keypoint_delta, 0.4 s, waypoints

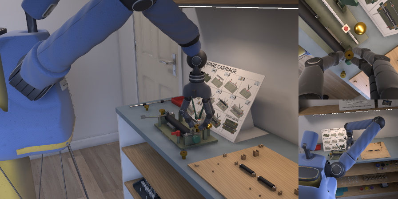R 169 502 1243, 0 100 1, 92 0 -39, 21, tips 0 -23 176, 15 21 178, -15 19 177. Base. Camera 597, -1 30 95, 100 5 0

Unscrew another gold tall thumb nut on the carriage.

R501498501514499510487499488t500500500i500499500m500500500
